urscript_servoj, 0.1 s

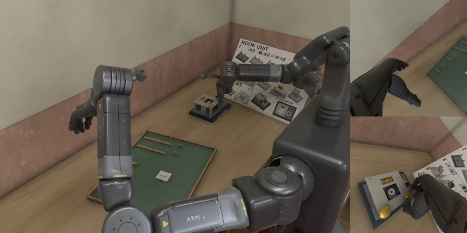R joints 78 56 -77 93 45 -89 89, 550 -398 65, 1 1 -100, 60 -80 0, 8, tips 17 31 106, 18 63 108, 7 45 63, -10 43 56, -22 41 51. L joints 88 57 -41 101 71 -106 33, 480 332 325, 0 0 -100, -100 0 0, 96, tips 15 12 123, 21 -106 124, 4 -106 125, -13 -107 122, -28 -104 102. Torso joints 288. Base. Camera -126 750 845, 53 -65 -55, -78 -63 -1
servoj([1.3548, 0.9826, -1.3477, 1.6208, 0.7858, -1.5573, 1.5544]) # right
rq_move(234) # right
set_thumb([0.017, 0.031, 0.106]) # right
set_index([0.018, 0.063, 0.108]) # right
set_middle([0.007, 0.045, 0.063]) # right
set_ring([-0.010, 0.043, 0.056]) # right
set_little([-0.022, 0.041, 0.051]) # right
servoj([1.5337, 0.9896, -0.7143, 1.7700, 1.2348, -1.8424, 0.5679]) # left
rq_move(0) # left
set_thumb([0.015, 0.012, 0.123]) # left
set_index([0.021, -0.106, 0.124]) # left
set_middle([0.004, -0.106, 0.125]) # left
set_ring([-0.013, -0.107, 0.122]) # left
set_little([-0.028, -0.104, 0.102]) # left
set_torso([0.288])
set_base([0.000, 0.000, 0.0000])

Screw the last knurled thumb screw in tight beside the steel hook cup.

servoj([1.3606, 0.8030, -1.3122, 1.4157, 0.7851, -1.8751, 1.9198]) # right
rq_move(255) # right
set_thumb([0.018, 0.038, 0.103]) # right
set_index([0.019, 0.057, 0.105]) # right
set_ring([-0.010, 0.042, 0.056]) # right
set_little([-0.021, 0.041, 0.051]) # right
servoj([1.5341, 0.9894, -0.7140, 1.7689, 1.2354, -1.8425, 0.5674]) # left
set_base([0.000, 0.000, -0.0001])
